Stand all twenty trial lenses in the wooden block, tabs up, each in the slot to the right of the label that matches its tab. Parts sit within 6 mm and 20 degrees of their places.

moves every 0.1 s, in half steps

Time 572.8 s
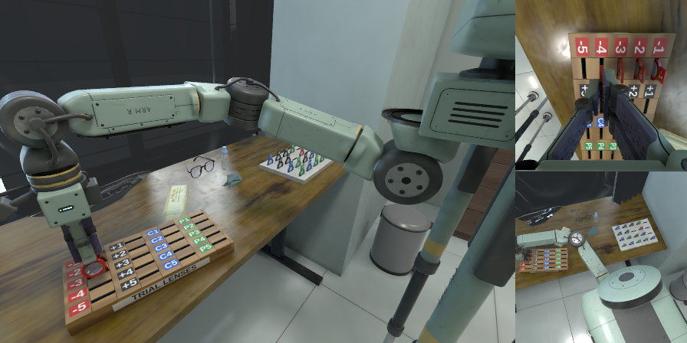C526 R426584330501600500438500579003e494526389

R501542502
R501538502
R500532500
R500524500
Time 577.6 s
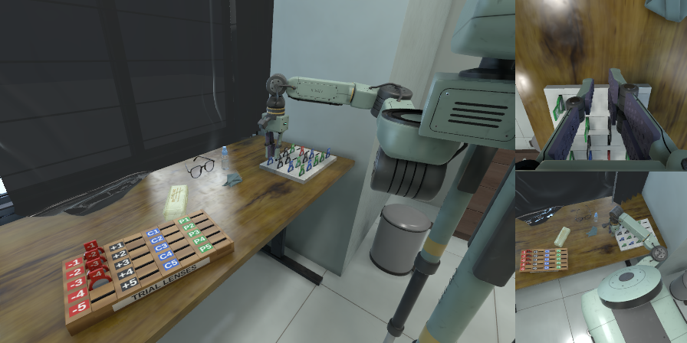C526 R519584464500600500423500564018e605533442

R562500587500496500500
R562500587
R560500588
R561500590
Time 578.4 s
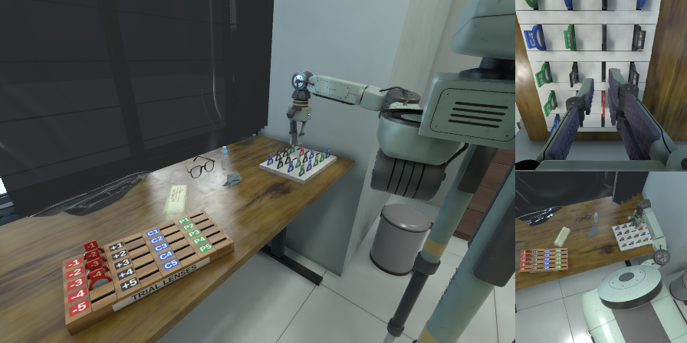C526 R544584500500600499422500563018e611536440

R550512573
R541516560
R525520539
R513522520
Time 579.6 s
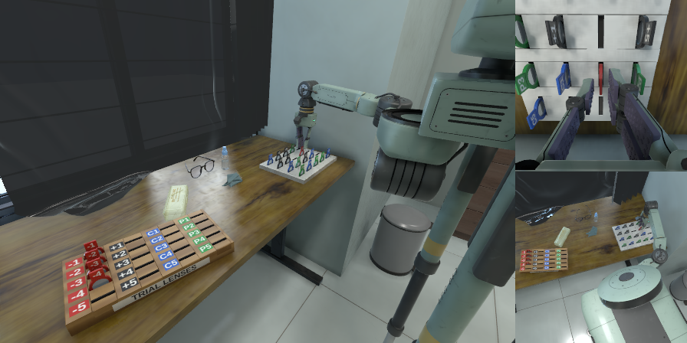C526 R554595514500600500422500563018e608541442

R500514500
R500508500
R500504500
hold
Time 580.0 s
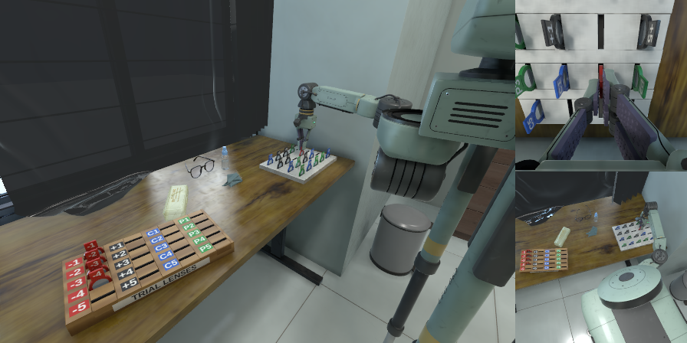C526 R554596514500600500422500563003e608542442

hold
hold
hold
R500478500
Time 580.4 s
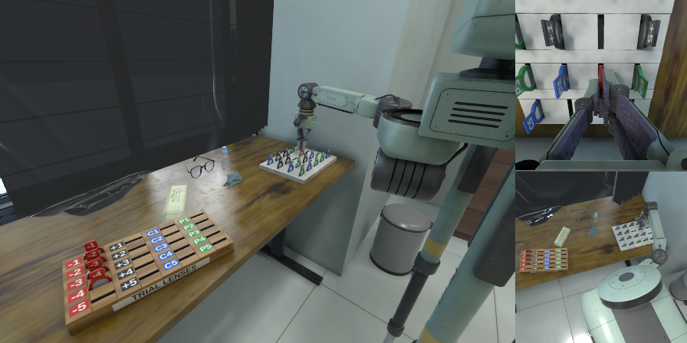C526 R554596514500600500422500563003e608542442

R499452498
R493424490
R486412478
R470428452
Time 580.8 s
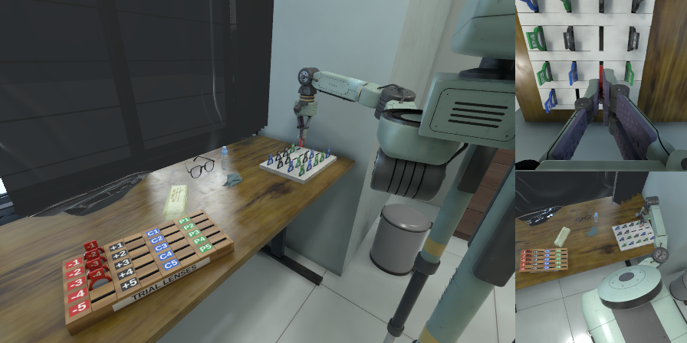C526 R552579511500600501422499563003e607534441

R454450429e513482491
R445472416e514494493
R442492411e512494493
R440500407498502501500
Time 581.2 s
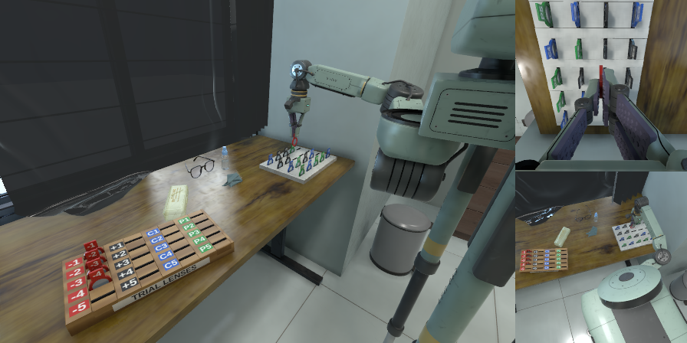C526 R540574492500600501422500563003e611531439

R441500409
R441500409498502501500
R441502409498504501500
R441502409498504501500
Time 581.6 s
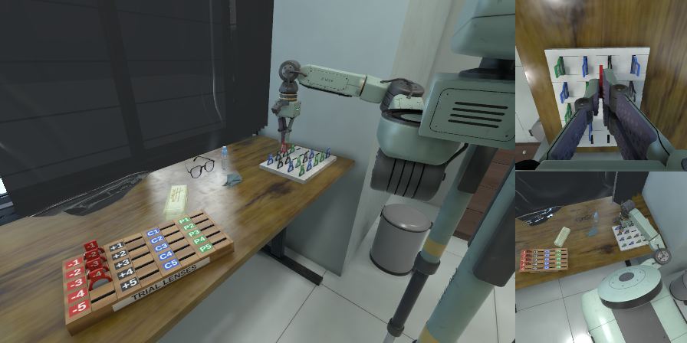C526 R527574472500600501424499565003e610529439

R441502409497504499500
R441500409497504499500
R439500410498506501500
R438500408498506501500
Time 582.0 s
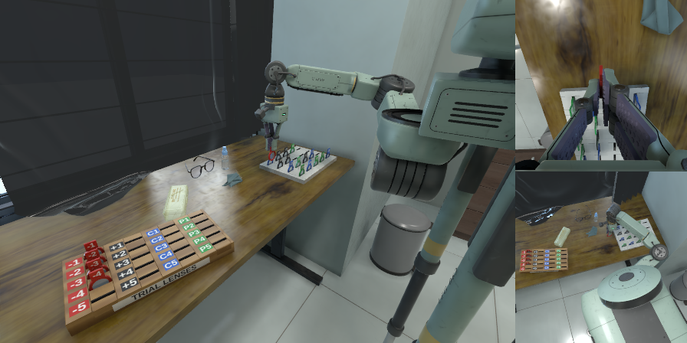C526 R514574452500600501426500568003e603526441

R442500411498506501500
R441502409498506501500
R443500413500506500500
R442500411500506500500
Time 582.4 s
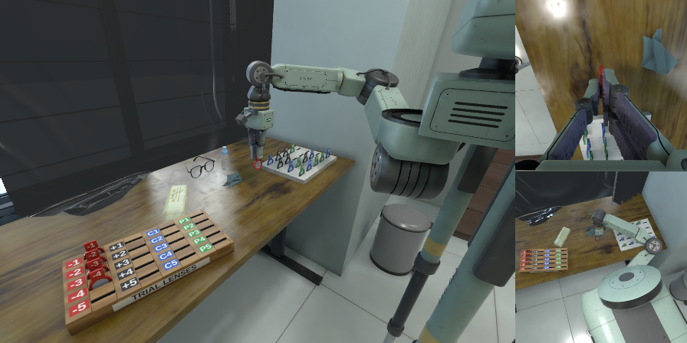C526 R501574432501600501430500571003e592522442

R441500409498504501500
R442500411498504501500
R444502410498506501500
R441500409498506501500
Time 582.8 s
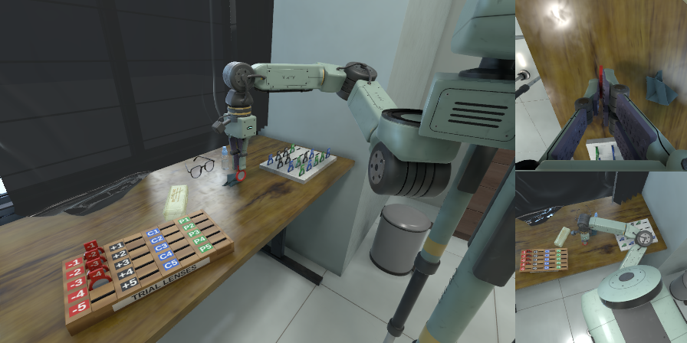C526 R488575412501600500432500574003e575518442

R442500411501506502500e410512497
R441500409501506502500e406516493
R442500411498504501500e408500480
R442498411498504501500e411490472
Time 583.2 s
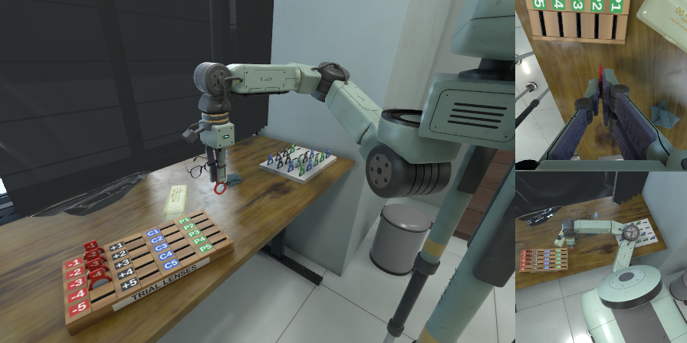C526 R475575392501600500435500576003e554519440

R443500413500504500500
R443502413500504500500e407508465
R442500411e406524463
R441500409499502503500e410516453
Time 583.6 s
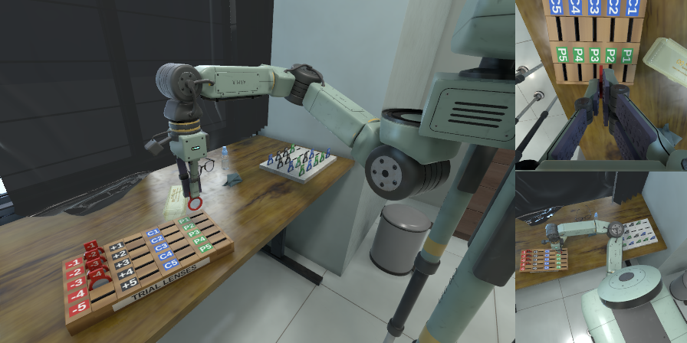C526 R464575375501600500437501578003e533520431

R441500409
R442500411
R442500411498502501500
R441500409
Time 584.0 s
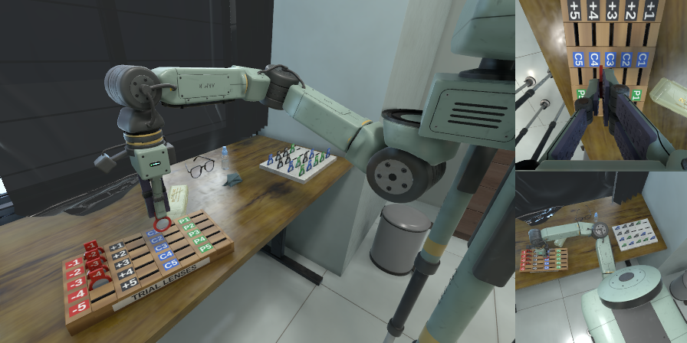C526 R449575352501600500438501579003e515520417

R442500411
R442500411
R443502413
R448506423
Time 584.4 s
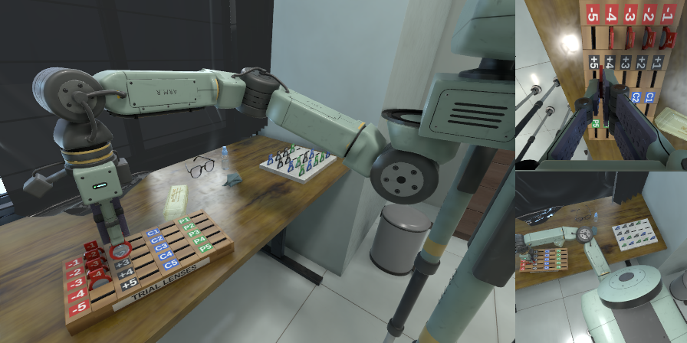C526 R437575332501600500438501579003e500521399

R458510438
R470512457
R482514475
R491508491
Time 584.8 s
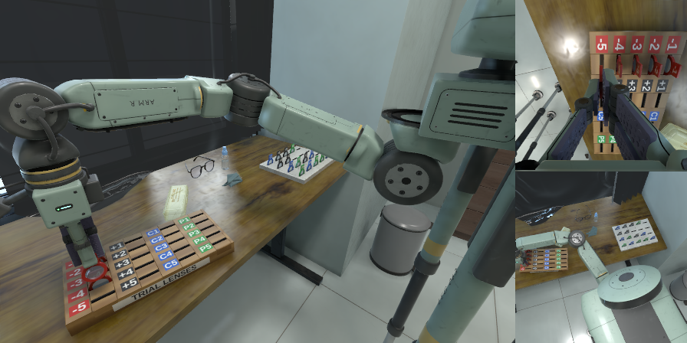C526 R431578324501600500438501579003e495523388

R497502499
hold
hold
R500520500
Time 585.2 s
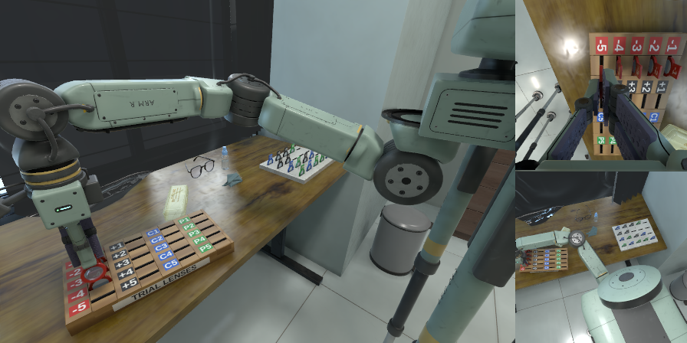C526 R431578324500600499438501579003e495524388

R500540500
R498548501
R499544503501500502500
R500538500
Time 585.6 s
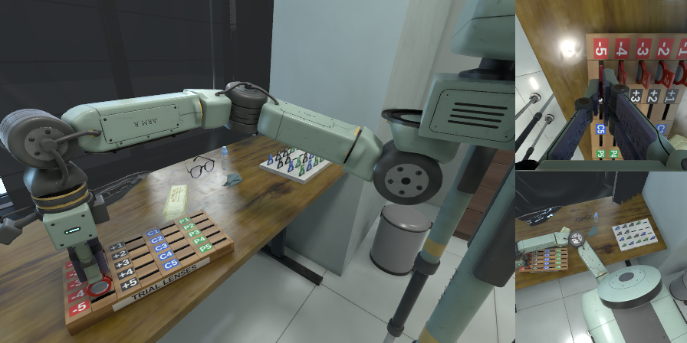C526 R431588324500600500438500579003e494528389

R500530500
R500524500
R500518500500500500512
hold
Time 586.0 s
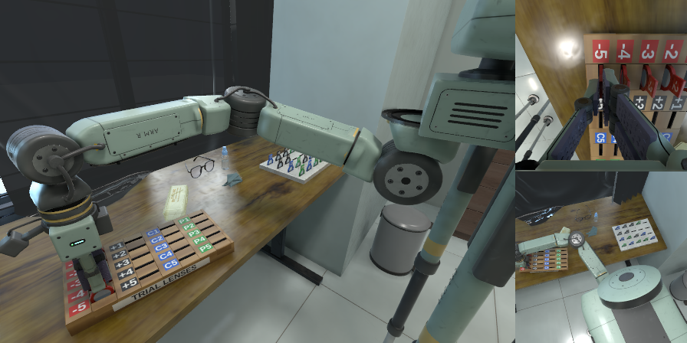C526 R431593324500600500438500579006e493530390

R500502500
hold
hold
hold
hold
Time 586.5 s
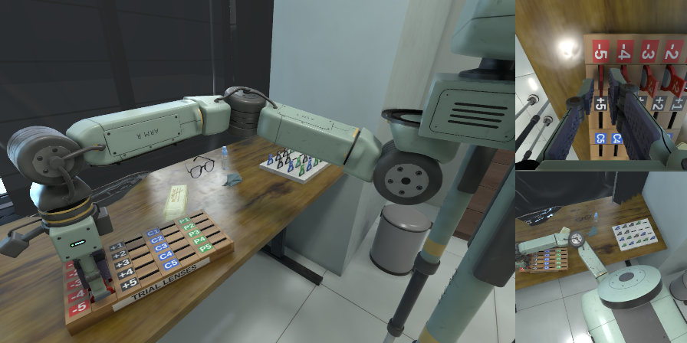C526 R431593324500600500438500579018e493530390

hold
hold
hold
R505480506
R513462516
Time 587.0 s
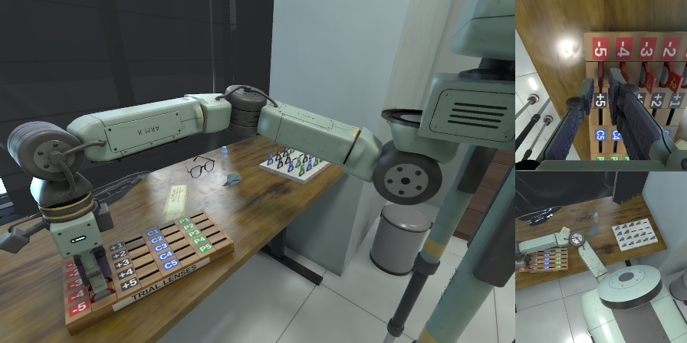C526 R431590325499600500438500579018e494529390

R531460542
R549472567
R559482582
R563494585501498497500
